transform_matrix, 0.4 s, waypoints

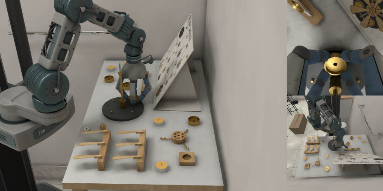R 330 347 36, -2 -5 -100, 49 -87 4, 37, tips 0 -27 156, 28 0 157, 0 29 157, -28 0 157. Base. Camera 1058 -693 803, -47 72 -52, 85 53 -3
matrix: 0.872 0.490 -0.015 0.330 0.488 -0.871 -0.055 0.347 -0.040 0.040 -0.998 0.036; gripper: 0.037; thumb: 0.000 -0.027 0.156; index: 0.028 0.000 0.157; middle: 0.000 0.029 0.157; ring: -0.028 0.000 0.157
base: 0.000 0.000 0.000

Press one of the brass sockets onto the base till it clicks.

matrix: 0.865 0.502 -0.014 0.329 0.501 -0.864 -0.055 0.346 -0.040 0.041 -0.998 0.023; gripper: 0.023; thumb: 0.000 0.001 0.141; index: -0.012 0.001 0.132; middle: -0.001 -0.014 0.128; ring: 0.013 0.001 0.131
base: 0.000 0.000 0.001
